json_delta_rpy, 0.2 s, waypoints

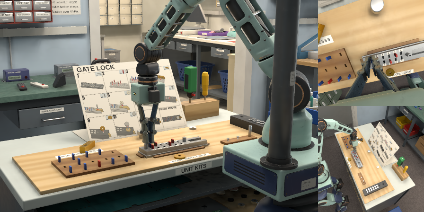R 436 209 945, -1 0 -100, 0 -100 0, 8. Base. Camera -841 912 1395, 84 -49 -23, -50 -86 0

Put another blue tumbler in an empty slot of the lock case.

{"arm": {"position": {"x": 2.8, "y": 18.1, "z": 15.9}, "grip": 0.17}, "base": {"forward": -0.1, "left": 0.1, "turn_left": 0.0}}
